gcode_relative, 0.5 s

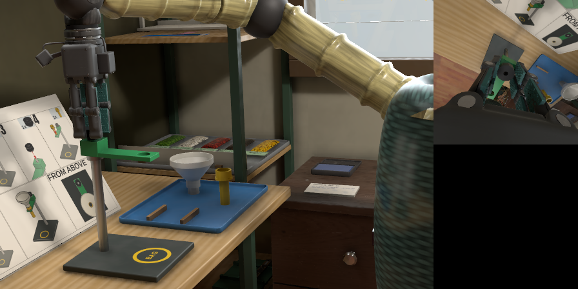R 668 185 254, 0 0 -100, 26 -97 0, 30. Camera -51 1120 487, 44 -87 -24, -90 -44 -5

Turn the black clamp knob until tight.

G91 G1 X0.0 Y0.0 Z0.0 A-0.2 B-0.2 C-59.3 S0.0
